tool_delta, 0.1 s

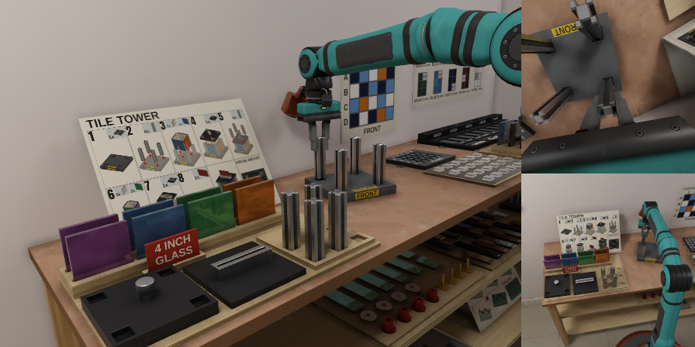R 150 248 1144, 0 100 0, -94 0 -35, 24. Base. Camera 371, -1 27 96, 100 5 0

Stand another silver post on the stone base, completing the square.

R500501511500500500476 B500500500
